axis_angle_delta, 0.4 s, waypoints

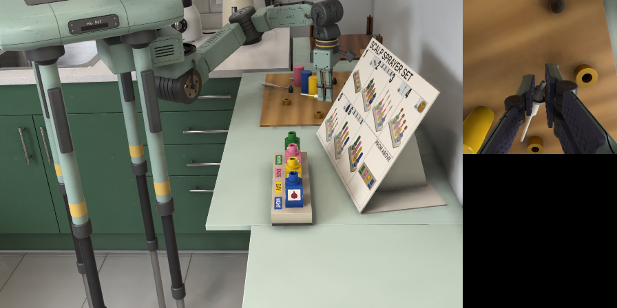R 631 -175 958, 0 0 -100, -79 -61 0, 11. Base. Camera -245 -1577 1585, 33 83 -44, 91 -40 -7

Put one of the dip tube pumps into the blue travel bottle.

position: -1.9 -2.4 7.8; rotation: 0.08 0.15 -0.99 0.5; gripper: 0.0
base: 0.0 0.0 0.0
